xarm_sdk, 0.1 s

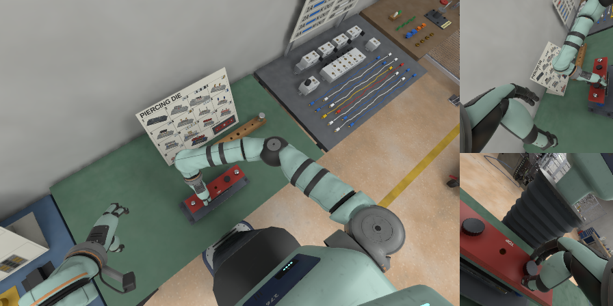R 383 4 989, 0 1 -100, -99 16 0, 31, tips 13 18 105, 21 61 106, 5 61 105. L 380 225 1290, 0 0 -100, -87 50 0, 66, tips 12 0 104, 20 -79 105, 5 -79 105. Base. Camera 244 64 1844, 24 -27 -93, -60 -80 8
right.set_servo_cartesian([382.9, 4.0, 988.9, 180.0, 0.8, -99.1])
right.set_gripper_position(326)
right.move_thumb(12.9, 17.6, 104.5)
right.move_index(20.9, 61.1, 105.6)
right.move_middle(5.3, 61.0, 105.4)
left.set_servo_cartesian([380.1, 225.0, 1289.8, 179.9, 0.3, -119.9])
left.set_gripper_position(695)
left.move_thumb(12.5, 0.0, 104.1)
left.move_index(19.9, -78.5, 105.5)
left.move_middle(5.4, -78.5, 105.3)
base.move(0.0, 0.0, 0.0)

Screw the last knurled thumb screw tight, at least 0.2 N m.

right.set_servo_cartesian([383.6, 4.2, 988.5, 180.4, -0.2, -74.6])
right.set_gripper_position(337)
right.move_thumb(13.0, 17.0, 104.6)
right.move_index(20.1, 61.7, 105.6)
right.move_middle(5.3, 61.6, 105.4)
left.set_servo_cartesian([380.5, 224.7, 1289.8, 179.9, 0.3, -120.0])
left.set_gripper_position(692)
left.move_thumb(12.4, 0.3, 104.1)
left.move_index(19.9, -78.8, 105.4)
left.move_middle(5.4, -79.1, 105.3)
